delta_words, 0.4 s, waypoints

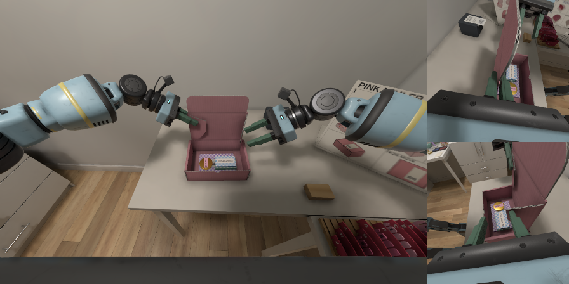R 119 331 323, -82 57 3, 0 -4 100, 49. L -68 331 400, 82 57 2, -1 4 -100, 6. Base. Head 0 48. Camera 515, 0 74 67, 100 0 0

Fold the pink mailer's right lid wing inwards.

R left 2 down 29 near 14 tipaway 20 close 43 L down 10 near 36 tipaway 20 ccw 1 close 6 B500500500
